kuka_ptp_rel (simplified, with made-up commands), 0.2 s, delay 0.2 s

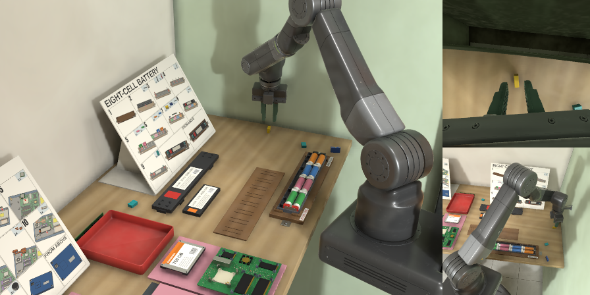R joints 21 57 67 -7 51 45, 617 -310 58, 6 -12 -99, -89 -45 0, 25. Torso joints 456. Base. Camera -291 1043 842, 56 -67 -49, -77 -64 -1

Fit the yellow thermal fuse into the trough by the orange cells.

PTP_REL {A1 -0.03, A2 1.01, A3 0.33, A4 -0.37, A5 -1.49, A6 0.67}
